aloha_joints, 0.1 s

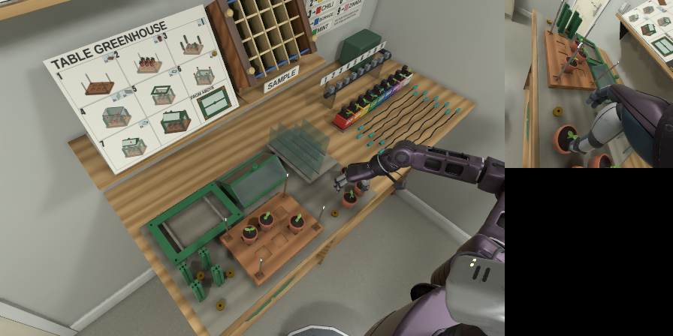R joints 88 92 -101 111 107 -45 -37, 396 -340 121, 1 0 -100, 71 70 1, 67, tips 12 -1 104, 20 79 105, 5 79 105, -8 34 55, -18 33 50. Torso joints 704. Base. Camera 202 249 926, 45 -40 -80, -65 -76 2
[1.530, 1.610, -1.767, 1.935, 1.864, -0.782, -0.641, 0.83, 0.012, -0.001, 0.104, 0.020, 0.079, 0.105, 0.005, 0.079, 0.105, -0.008, 0.034, 0.055, -0.018, 0.033, 0.050, 0.704, 0.000, 0.000, 0.000]

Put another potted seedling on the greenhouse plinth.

[1.511, 1.632, -1.800, 1.884, 1.925, -0.765, -0.758, 0.83, 0.012, -0.001, 0.104, 0.020, 0.079, 0.105, 0.005, 0.080, 0.105, -0.009, 0.034, 0.055, -0.018, 0.033, 0.050, 0.701, 0.000, 0.000, 0.000]
